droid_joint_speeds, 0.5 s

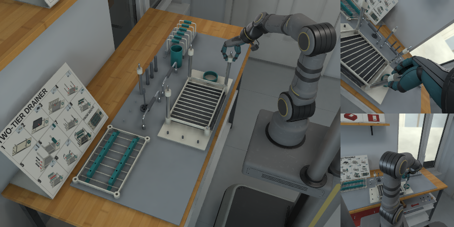R joints 54 -4 2 124 43 44 -80, 350 -227 206, 0 0 -100, 100 0 0, 16, tips 13 23 104, 20 51 105, 5 52 105. Torso joints 575. Base. Camera 156 947 1141, 25 -63 -74, -93 -37 0

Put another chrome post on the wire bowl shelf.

[-0.02, -0.01, 0.02, 0.04, -0.01, -0.07, 0.00, 0.98, 0.000, 0.000, 0.000, 0.000, 0.000, 0.000, 0.000, 0.000, 0.000, 0.000, 0.000, 0.000, 0.000]
